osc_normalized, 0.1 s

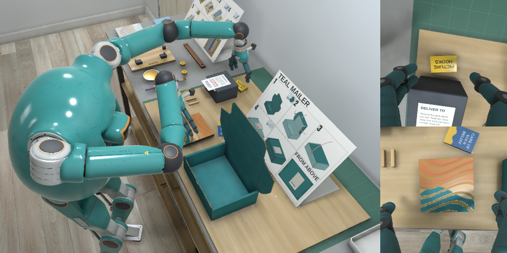R 348 201 108, 24 19 -95, 56 -83 -2, 126, tips 0 -89 137, 12 88 138, -12 88 138. L 566 525 104, 11 10 -99, 60 -80 -1, 90, tips 0 54 145, 12 -53 147, -12 -53 147. Base. Camera 494 -737 1091, -9 67 -74, 99 13 0

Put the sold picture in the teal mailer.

[0.023, 0.016, -0.050, 0.000, 0.000, 0.000, -1.00, 0.000, 0.000, 0.000, 0.000, 0.000, 0.000, 0.000, 0.000, 0.000, 0.000, 0.000, 0.000, 0.000, 0.000, 0.000, -0.43, 0.000, 0.000, 0.000, 0.000, 0.000, 0.000, 0.000, 0.000, 0.000, 0.000, 0.000, 0.000]
